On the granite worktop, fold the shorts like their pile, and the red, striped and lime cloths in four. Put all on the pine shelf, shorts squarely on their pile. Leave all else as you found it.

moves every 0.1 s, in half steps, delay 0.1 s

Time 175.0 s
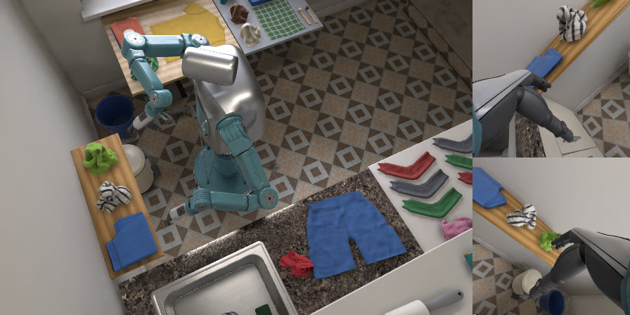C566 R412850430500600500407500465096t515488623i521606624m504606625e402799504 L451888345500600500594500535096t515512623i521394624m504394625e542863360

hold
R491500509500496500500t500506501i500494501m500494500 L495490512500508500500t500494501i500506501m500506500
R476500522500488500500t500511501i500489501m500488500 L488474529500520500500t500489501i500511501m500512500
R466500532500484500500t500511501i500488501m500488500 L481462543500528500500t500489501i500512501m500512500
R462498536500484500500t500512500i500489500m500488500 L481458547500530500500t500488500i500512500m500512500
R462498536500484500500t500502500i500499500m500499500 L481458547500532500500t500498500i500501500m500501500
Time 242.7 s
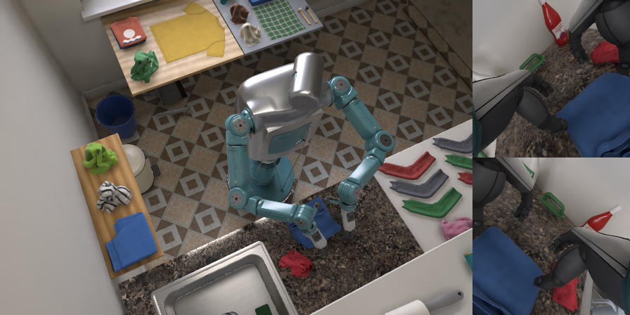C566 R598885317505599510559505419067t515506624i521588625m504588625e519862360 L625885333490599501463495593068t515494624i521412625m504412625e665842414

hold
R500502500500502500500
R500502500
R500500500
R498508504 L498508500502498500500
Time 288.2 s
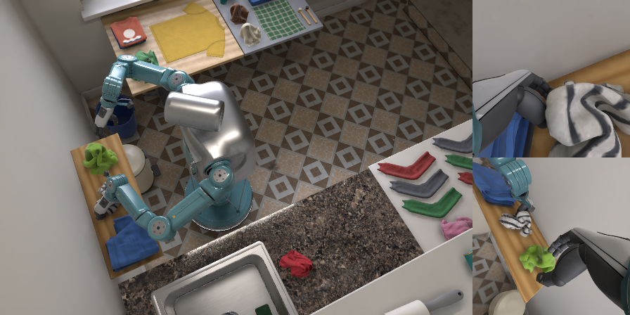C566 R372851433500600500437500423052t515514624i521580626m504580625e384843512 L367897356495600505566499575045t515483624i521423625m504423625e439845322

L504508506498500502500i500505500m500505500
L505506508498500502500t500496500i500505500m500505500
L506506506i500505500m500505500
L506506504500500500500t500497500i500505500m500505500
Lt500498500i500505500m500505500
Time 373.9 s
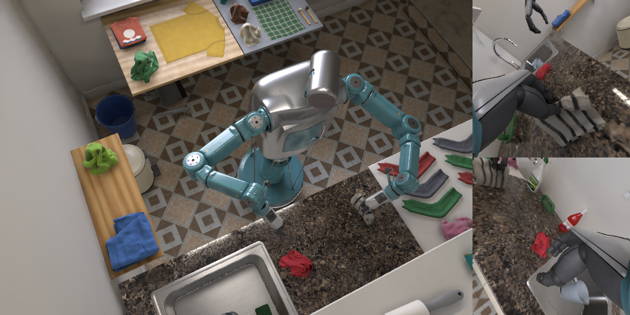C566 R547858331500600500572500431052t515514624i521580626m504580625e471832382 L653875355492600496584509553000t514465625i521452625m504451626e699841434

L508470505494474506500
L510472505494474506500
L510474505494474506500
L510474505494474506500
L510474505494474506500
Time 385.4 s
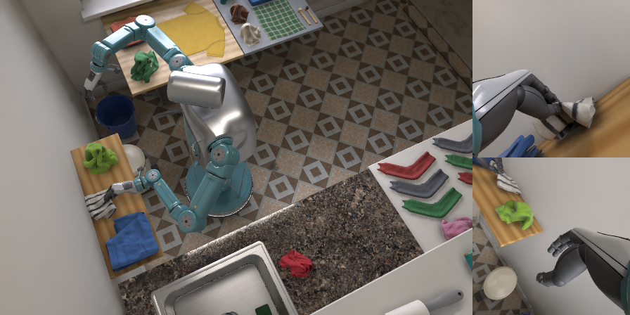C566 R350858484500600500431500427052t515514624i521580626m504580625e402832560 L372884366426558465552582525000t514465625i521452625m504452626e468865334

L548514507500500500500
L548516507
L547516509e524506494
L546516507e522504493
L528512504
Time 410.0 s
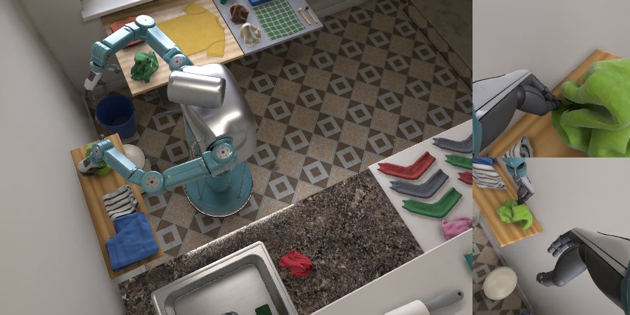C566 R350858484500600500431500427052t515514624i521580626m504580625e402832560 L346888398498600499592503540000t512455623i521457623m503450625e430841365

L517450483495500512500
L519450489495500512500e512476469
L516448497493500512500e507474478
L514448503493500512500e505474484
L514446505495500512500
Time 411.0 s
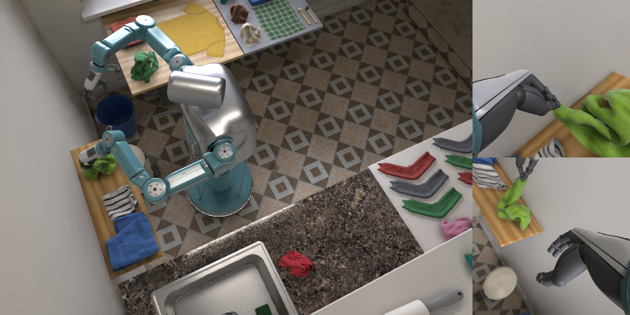C566 R350858484500600500431500427052t515514624i521580626m504580625e402832560 L352863397477597490589525539000t512454623i521457623m503450625e433831356

hold
hold
hold
L501466510495502512500
L503432518491504521500e498468504
L507414522488506525500e500458502
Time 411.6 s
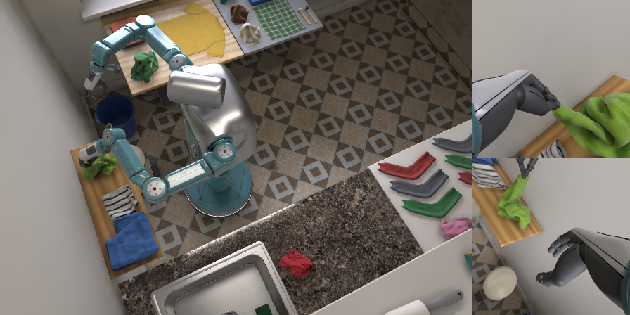C566 R350858483500600500431500427052t515514624i521580626m504580625e402832560 L352857399472595489588531537000t512454623i521457623m503450625e433827356

L509416519491506521500e502460500
L511414513491504519500e504464498
L511414509491504519500e506460498
L513414509493504522500e511460493
L518414507493506522500
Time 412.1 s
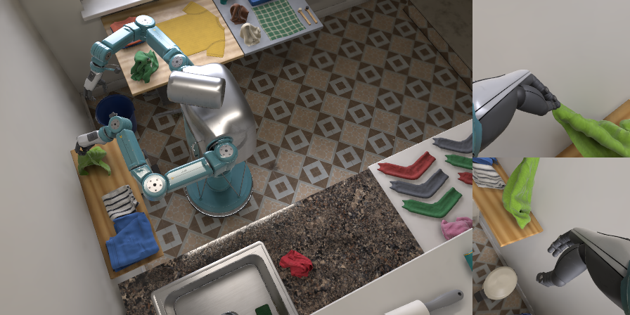C566 R350858483500600500431500427052t515514624i521580626m504580625e401832560 L354836402455588482582548531000t512454623i521457623m503450625e434819356

L520416505493506522500
L522416507493506522500
L522416507495504520500
L524416508495504518500e514460497
L524416506493504518500e516458497
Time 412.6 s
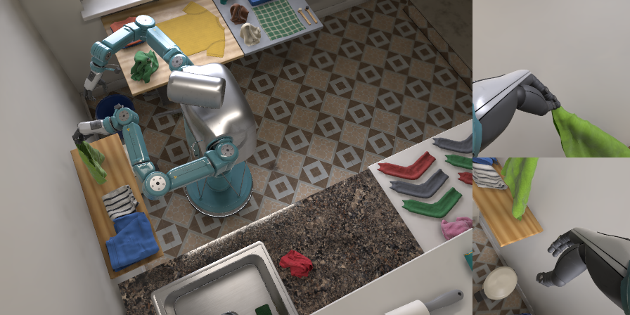C566 R350858484500600500431500427052t515514624i521580626m504580625e402832560 L359812404437575480572566524000t512454623i521457623m503450626e437808354

L526418506493506518500e516462497
L526418504495506518500e518464495
L524422504495504516500m502518489
L516450501
hold
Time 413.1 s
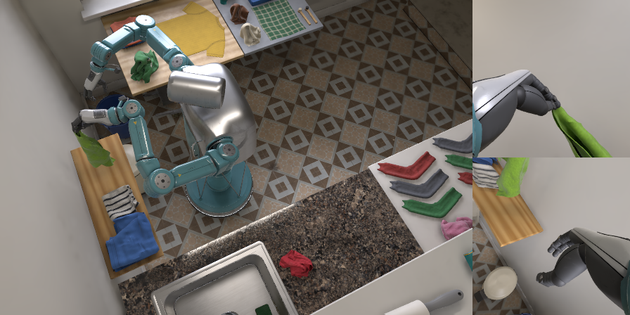C566 R350858484500600500431500427052t515514624i521580626m504580625e402832560 L365791405426564479562577517000t512454623i521458623m504449626e442800354

L500500500
hold
hold
L500500500
hold
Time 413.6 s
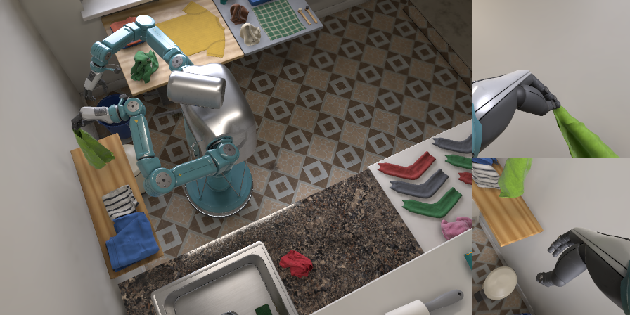C566 R350858484500600500431500427052t515514624i521580626m504580625e402832560 L365790405426564479562577517000t512454623i521458623m504449626e442800354

hold
hold
hold
hold
hold
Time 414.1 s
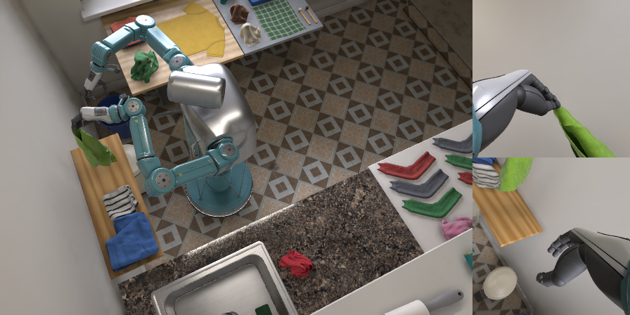C566 R350858484500600500431500427052t515514624i521580626m504580625e402832560 L365790405426564479562577517000t512454623i521458623m504449626e442800354

hold
hold
hold
hold
hold
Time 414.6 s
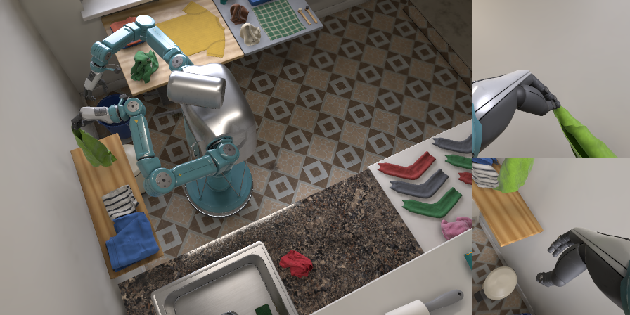C566 R350858484500600500431500427052t515514624i521580626m504580625e402832560 L365790405426564479562577517000t512454623i521458623m504449626e442800354

hold
hold
hold
hold
hold
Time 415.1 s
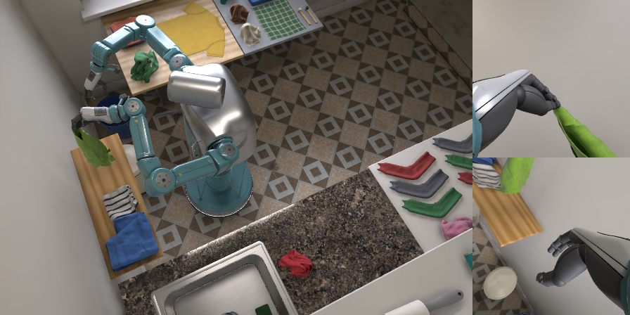C566 R350858484500600500431500427052t515514624i521580626m504580625e402832560 L365790405426564479562577517000t512454623i521458623m504449626e442800354

hold
hold
hold
hold
hold
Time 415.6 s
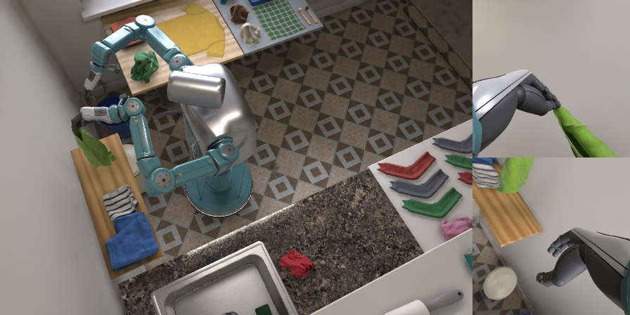C566 R350858484500600500431500427052t515514624i521580626m504580625e402832560 L365790405426564479562577517000t512454623i521458623m504449626e442800354

hold
hold
hold
B500500501
B499502504
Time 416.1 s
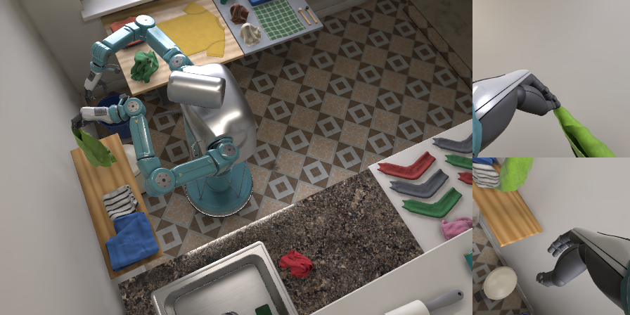C566 R350858484500600500431500427052t515514624i521580626m504580625e401832560 L365790405426564479562577517000t512454623i521458623m504449626e442800354

B497504511
B496507518
B494510525
B493512531
B491514537
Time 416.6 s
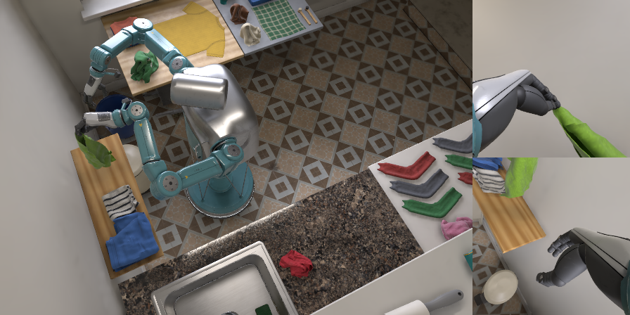C566 R351858475500600500435500424052t515514624i521580626m504580625e399832554 L370790397428564475561577520000t512454623i521458623m504449626e449800350

B490516543
B488519549
B487521555
B485522560
B484523564
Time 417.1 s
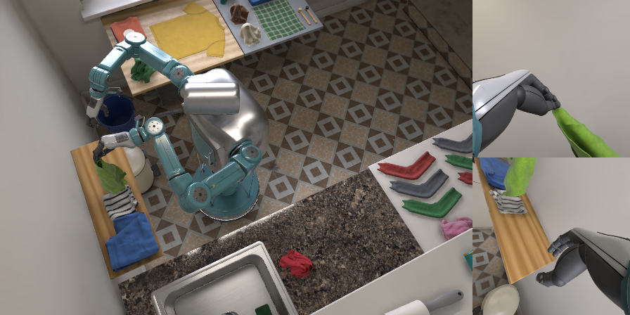C566 R361858441500600500451500413052t515514624i521580626m504580625e391832525 L394790369434564462556577531000t512453623i521458623m504449626e485800337

B483525568
B482527572
B481528576
B480529579
Lt510459472 B480530581
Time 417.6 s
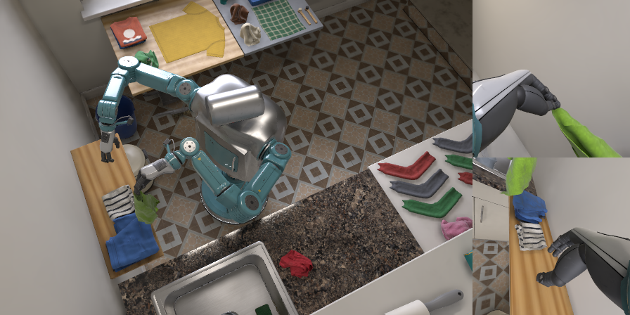C566 R381858404500600500473500404052t515514624i521580626m504580625e390832496 L431790341445564447547577544000t512453623i521457623m504449626e523800332

B479530582
B479531583
B479531584
B479531584
B478531584
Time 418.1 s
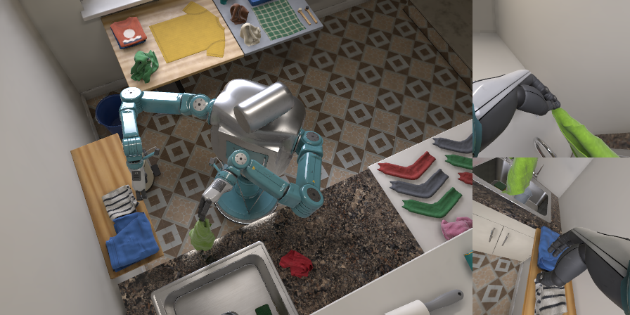C566 R424858361500600500508500400052t515514624i521580626m504580625e404832446 L493790319466564431529577557000t512453623i521457623m504449626e587800343

B479530583
B480530581
B480529579
B481528577
B482527573
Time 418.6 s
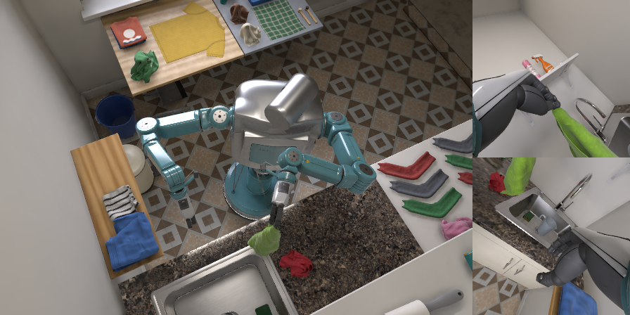C566 R474858336500600500538500407052t515514624i521580626m504580625e427832412 L551790318488564424510577563000t512453623i521457623m504449626e634800369

B483526569
B483524565
B485523561
B486521556
B488519551
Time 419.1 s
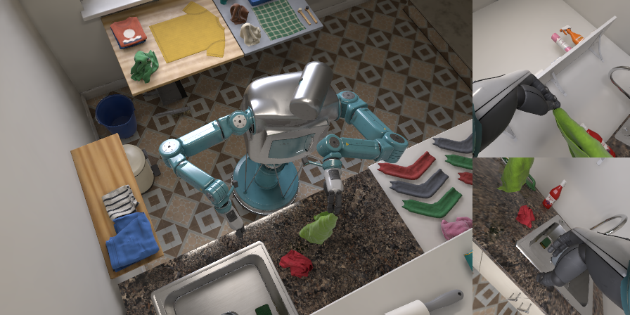C566 R517858329500600500559500420052t515514624i521580626m504580625e453832392 L597790330508564424494577564000t512453622i521457623m504449626e663800399

B489517545
B491515539
B492512533
B494510527
B496507520
